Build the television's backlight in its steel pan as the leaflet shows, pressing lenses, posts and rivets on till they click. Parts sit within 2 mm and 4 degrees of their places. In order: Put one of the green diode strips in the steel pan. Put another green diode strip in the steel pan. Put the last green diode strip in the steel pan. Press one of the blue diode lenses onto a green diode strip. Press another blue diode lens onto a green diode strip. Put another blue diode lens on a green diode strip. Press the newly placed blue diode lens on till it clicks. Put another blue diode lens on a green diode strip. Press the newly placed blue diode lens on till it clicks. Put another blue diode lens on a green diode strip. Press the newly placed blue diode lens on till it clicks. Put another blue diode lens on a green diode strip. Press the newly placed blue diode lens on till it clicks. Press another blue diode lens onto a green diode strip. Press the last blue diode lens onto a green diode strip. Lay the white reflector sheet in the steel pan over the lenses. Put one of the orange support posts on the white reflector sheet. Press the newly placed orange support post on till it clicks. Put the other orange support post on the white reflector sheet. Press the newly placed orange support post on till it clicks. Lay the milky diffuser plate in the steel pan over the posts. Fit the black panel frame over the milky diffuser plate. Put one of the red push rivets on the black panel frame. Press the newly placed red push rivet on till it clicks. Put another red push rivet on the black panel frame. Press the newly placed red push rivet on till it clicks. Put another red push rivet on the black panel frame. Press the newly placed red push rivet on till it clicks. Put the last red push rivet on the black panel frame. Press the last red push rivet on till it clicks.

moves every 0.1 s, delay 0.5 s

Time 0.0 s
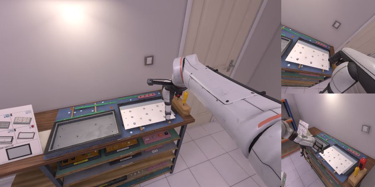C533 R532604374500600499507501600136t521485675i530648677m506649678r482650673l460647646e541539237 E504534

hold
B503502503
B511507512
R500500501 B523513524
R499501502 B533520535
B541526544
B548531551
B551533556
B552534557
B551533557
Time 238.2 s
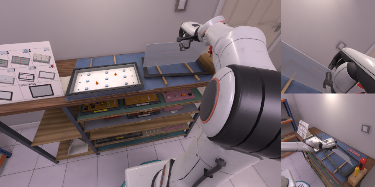C546 R558584430497588547495453588000t525558650i527578652m509563588r486559579l469559571e533533273 E489546

Rt503517492i504483491
Rt503517491
Rt503517491i503482490
hold
hold
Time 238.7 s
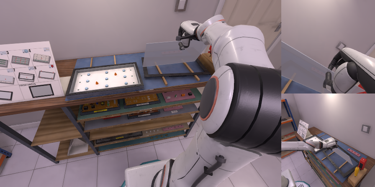C546 R558584431497588548495452588000t525558652i526578654m509564589r486561579l468560572e534533274 E489546

R500496500
R500491500
R500483499t502519490i502482489
R499477498
R500472498
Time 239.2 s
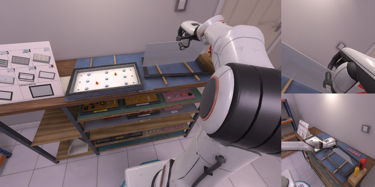C546 R558584431497588548495452588000t526559652i528577655m509564589r486561579l469560572e534533274 E489546

R498471499
R491478498
R481486497
R471491497
R464493496
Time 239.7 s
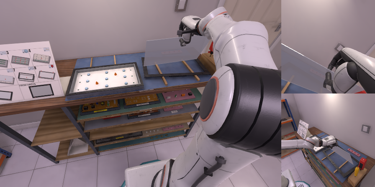C546 R558577431497588547495453588000t524559653i526577656m509564589r486561579l469560572e534533274 E489546

R457497495
R451497494
R449497494
R449498494500499501500
R449499495
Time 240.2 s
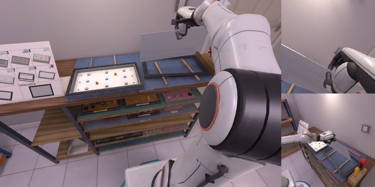C546 R548569431498588547495453588000t524559653i526577656m509564589r486561579l469560572e533532271 E489546

R448499495
R448498494
R449498494
R449499494
R449499495
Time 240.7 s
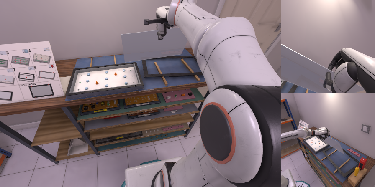C546 R522568428498588547495453588000t524559653i526577656m509564589r486561579l469560572e531532266 E489546

R449499495499499501500
R449498495
R449499494
R450499494
R450499494
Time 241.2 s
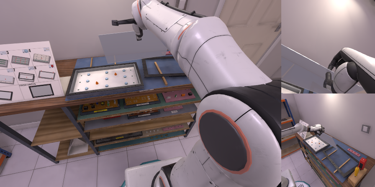C546 R493568426498588547495453588000t524559653i526577656m509564589r486561579l469560572e531532267 E489546

R452498495
R458498496
R464498496
R472498496
R479498497
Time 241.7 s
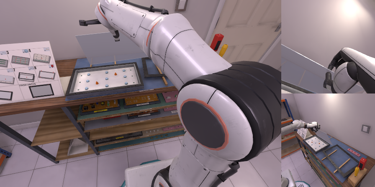C546 R465568423498589546495453588000t524559653i526577656m509564589r486561579l469560572e527533274 E489546

R489499498
hold
R501498499
hold
R501499498500500500500
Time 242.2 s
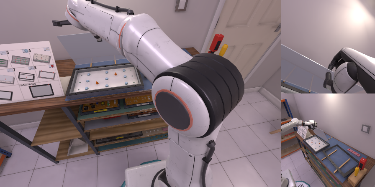C546 R444568421498589546495453588000t524559653i526577656m509564589r486561579l469560572e519534282 E489546

R502504497499500500500t505519489i504481487
R501509496
R501511497499501500500
R501510498
R502510499
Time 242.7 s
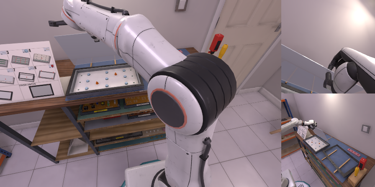C546 R442568421497588546495453588000t524559653i526577656m509564589r486561579l469560572e518535283 E489546

R502510499
R501507499
R501506499
R501506499
R502505499t503515492i502485490
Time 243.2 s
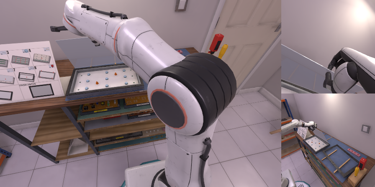C546 R442574420498589545495455589000t525559653i527577656m509564589r486561579l469560572e518535283 E489546

R501503500499499500500t501505498i501495497
R500503500498499500500t499499500i497501500
R501505495t499498500i493502500
R504507489t500499500
R506508483t500499500i499501500
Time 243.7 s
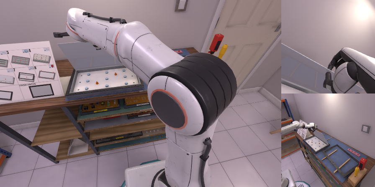C546 R442579420498589545495455589000t525559653i527577656m509564589r486561579l469560572e518535283 E489546

R507508479t500497500i499503500
R507510477t500489501i498510501m500498506r500498505l501498504
R507512475t500493501i499504501m500499508r500498506l501498505
R507515474t500489501i499506500m500498510r500499504l500498503
R508517475i499501500m500500508r500496505l501498507
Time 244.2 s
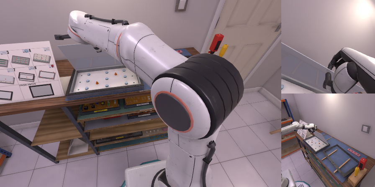C546 R443581417497590544495456590000t524557653i527579656m509564589r486561579l469560572e519534281 E489546

R507520479t501488501i499507500m500499507r500497506
R505520483t500489499i499507500m500500503l500500504
R504513491t500491499m500500503r500500503l500500503
R502503497t500497499r500500503
Rt500501499
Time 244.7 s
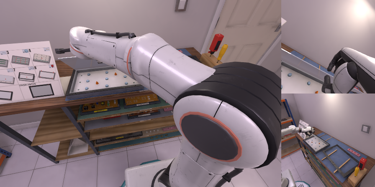C546 R446588404497590544495456589009t524544655i525587656m509562599r486559585l469557576e526533273 E489546

Rt500503499r500501502l501500501
Rt500504499
Rt500505500
R502499500t500505500
Rt499505500
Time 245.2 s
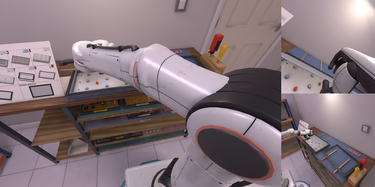C546 R448595399497590544495456590026t524531655i524594656m509562604r486556591l469556583e529532269 E489546

R502499500t499505500
hold
hold
hold
R502501495501500500500t500498500i500503500
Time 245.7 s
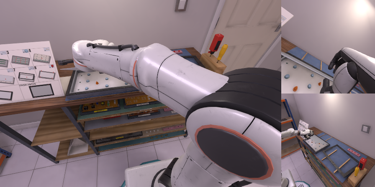C546 R448595399498590544495456590021t524536654i524594656m509562605r486557593l470556584e529532269 E489546

R503505489502500500500t500497500
R504512487503500500500t499494500i499505500
R504519487503500500500t500497499i500502500
R504525488t500496500i500502500
R503527488t500497499i500501500
R502528490
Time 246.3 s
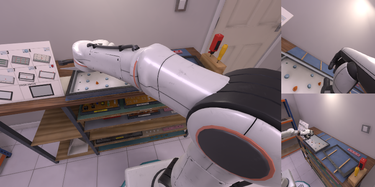C546 R448596398498590544495456590018t524539655i524595656m509562605r486557593l470556584e530532269 E489546

R503528492
R502526494498500500500t500501500
R501522496495500500500t500502500
R501517498493500500500
R502513500492500500500t500502499
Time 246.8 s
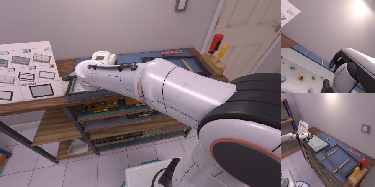C546 R450606391497588548495452588028t523531655i524600656m509562605r486557593l470556584e532532266 E489546

R502509500491500499500t500503499
R502504498491500499500
R502501496492500500500
R502500495493500500500
R503497493494500500500t500500501
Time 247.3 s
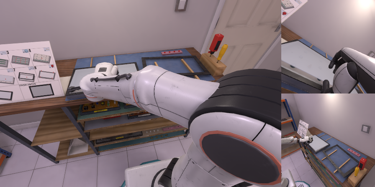C546 R450620388497590543495457590029t523531655i524600656m509562605r486557593l470556584e529532269 E489546

R503493491495500500500
R502488492495500500500t500499501
R502485493495500499500
R502490496496500499500
hold
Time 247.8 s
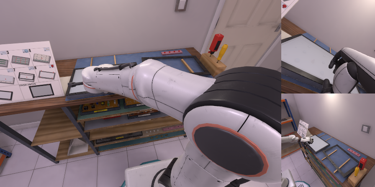C546 R451624386498596528494471596026t523534654i524600656m509562605r486557593l470556584e528532270 E489546

hold
hold
hold
Rt500499502i500502503m500500502
Rt501492511i500512514m499501517
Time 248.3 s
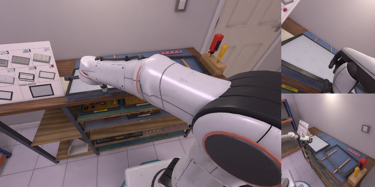C546 R452619382499598520494480598027t523533655i524600656m509562605r486557593l470556584e530532268 E489546

Rt501475520i502530521m498513545
Rt503463519i505540516m498553565
Rt498462508i509532505m501582552
Ri505512500m502571524
Ri505505499
Rm501511499
hold
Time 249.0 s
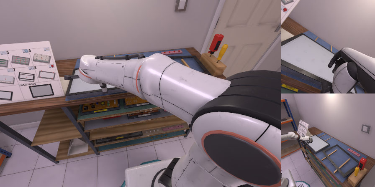C546 R452619382499598520494480598045t524523667i523616672m508563626r486557593l470556584e530532268 E489546

hold
R514499504t499510501i500495500m500495500
R528499509t499516501i500489500m500489500
R538499512499500501500t499516501i500490500m500488500
R543499514498500500500t500513500m500488500
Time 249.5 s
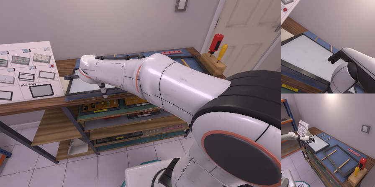C546 R452619382499598520494480598136t522485675i533647678m509648678r486557593l470556584e530532268 E489546

R546499514t500513500i501494499m500488500
R546499514499500500500t500514500i500489500m500488500
R546499514t500513500i500489500m500488500
R546499515499501499500t500511500i500488500m500488500
R546499515499501499500t500509500i500489500m500488500
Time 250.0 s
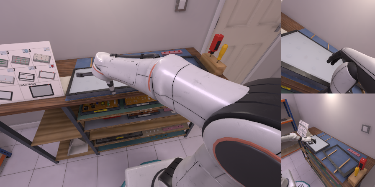C546 R464619386499598518494482598113t521501677i533635678m509637678r486557593l470556584e533532265 E489546

R546500515499500499500t500506500i500489500m500488500
R546500514499500499500t500501500i500489500m500495500
R546499514t500501500i500495500m500495500
R546500515499500499500t499499500i500501500m500499500
R546500515t500506499i500498499m500495499r500500499l500500499
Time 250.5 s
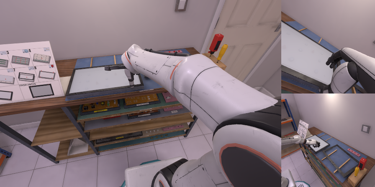C546 R489619394499599515494485599077t521521677i534620678m509618678r486557593l470556584e534533259 E489546

R546500514499500499500t500508499i500496499m500495499r500501497l500500497
R546499514t500503500i500498500m500498500r499500500l500499500
R546500514499501499500t500498501i500500501m500502501
R546500514r500500502l500500502
R546500514499500498500r500500501
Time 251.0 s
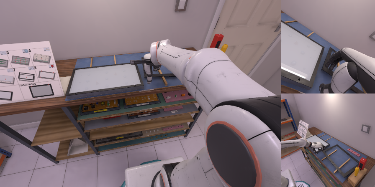C546 R513619402498599512493488599064t521524677i533610678m509608678r486557593l470556584e532532261 E489546

R545500514499500498500t500499500
R543500514499500499500
R541499513499500499500
R534499510
R525499507
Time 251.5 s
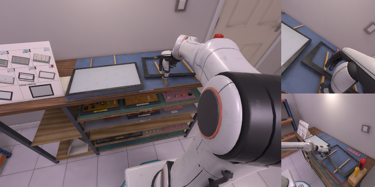C546 R538619410499600510494490599059t521526677i534608678m509607678r486557593l470555584e532532270 E489546

R513500503500501499500
hold
R500499499500500500500
hold
hold
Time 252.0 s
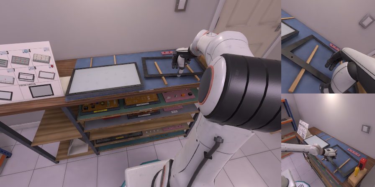C546 R560619417499600507493493599060t521526677i533607678m509607678r486557594l470556585e536534282 E489546

hold
hold
R499499499
R498499499
hold
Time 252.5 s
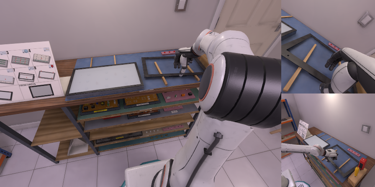C546 R562619417499600507493493600060t521526677i533607678m509607678r486557594l470556585e537534284 E489546

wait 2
R500507499t500503500i500498500m500498500
R499514499t500509499i500495499m500496499r500500497l501500498
R499516499t500505500i500495500m500496500r500500501l501500500
R500513499t500505499i500497499m500497499r500500499l500500499
R500510499t500499500i500499500m500499500r500500502l500500501
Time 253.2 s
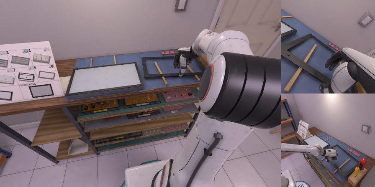C546 R561619417499600507493493600060t521526677i533607678m509607678r486557594l470556585e537534284 E489546

R500507499t500501500i500499500
R500503500t500506499i500496500m500497500r500500498l501500499
R500501500t500502500m500496500r500501500l501500500
R500501499t500504500i500498500m500498500r500500499l500500499
R500500499t501508499i500496499m500496499r500501497l500501497
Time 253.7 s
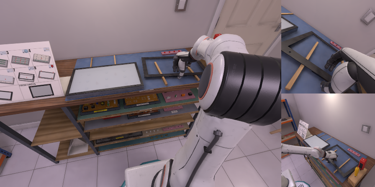C546 R561626417499600507493493600048t521533676i533602678m509602677r486557593l470556584e538535285 E489546

Rt501516497i499493499m500493498r500500496l501500496
Rt501517496i499492499m500492498r500500496l501501496
Rt501513497i499493499m500493499r500500496l501501497
Rt501509498i500493499m499493499r500501496l501501497
Rt501510498r500501496l500501497
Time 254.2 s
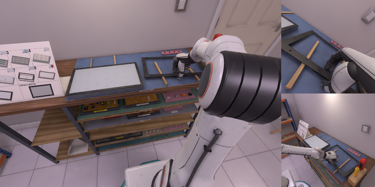C546 R561628417499600507493493600041t522537676i533599678m509599677r486557593l470556583e538535286 E489546

Rt501511497i500492498m500493498r500501496l500501497
Rt501513497i499492498m500493498r500501496l500501497
Rm500492498r499501496l500501497
Rr499501497
R500499499t501514496i499492498r499502498l500501498
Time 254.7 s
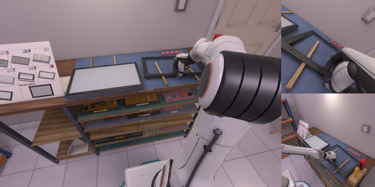C546 R561628417499600507493493600023t522547674i533592677m509592677r486558586l470557577e538535286 E489546

R500497499
R500493499501500500500
R500488499502500500500
R500483499502500500500
R500479499503500500500
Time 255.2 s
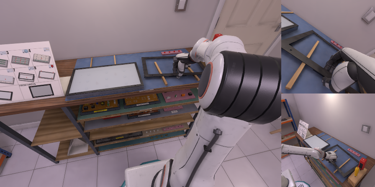C546 R561628417499600507493493600023t522547675i533591677m509591677r486559580l469559573e538535286 E489546

R500476499503500500500
R500475498502500500500
R500477498502500500500
R500486499
hold
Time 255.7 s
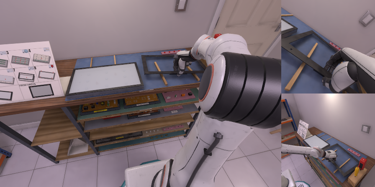C546 R561623417500600509493491599023t522547675i533591677m509592677r485560580l469560572e537534284 E489546

hold
hold
R484499494
R467499488500499500500
R455498484501498499500
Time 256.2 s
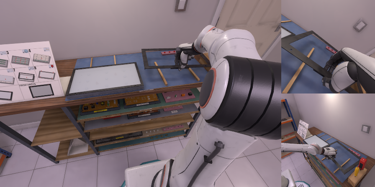C546 R561612417500599513493487599023t522547675i533592677m509592677r485560580l469560572e536533280 E489546

R452498483501498500500
R449498482500498500500i499491498m500491497r500501499
R450498483500498500500
R449499483500498500500
R450499482500498500500
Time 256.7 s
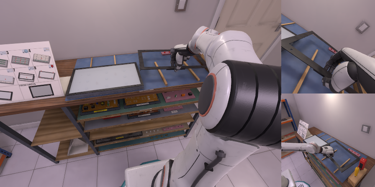C546 R552613414500599512492488599023t522547675i533591677m509592677r485560580l469560572e534533276 E489546

R450499482500498501500
R450499483500497501500
R450499483
R450499482500498501500
R450499482500498501500
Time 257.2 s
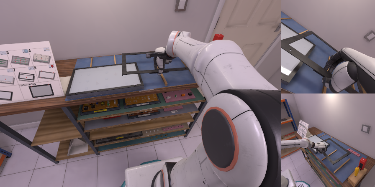C546 R524612405501599513489487599023t522547675i533591678m509591678r486561579l469560572e531532264 E489546

R450499483499498501500
R450499483499497501500
R450499483
R450499482500498501500
R450499482500498500500
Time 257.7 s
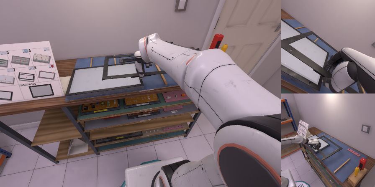C546 R497612395501599513486487598023t522547675i533591678m509591678r486561579l469560572e534533257 E489546

R452499483500498500500
R454499485500498501500
R462499487500498501500
R472499490500498501500
R486499494
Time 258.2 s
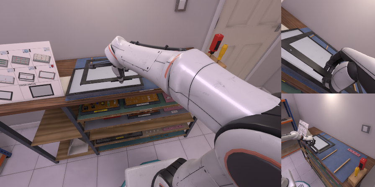C546 R469612386502599513482487598023t522547675i533591678m509591678r486561579l469560572e535533260 E489546

hold
Rt502515496i499492498m499491496
hold
hold
hold
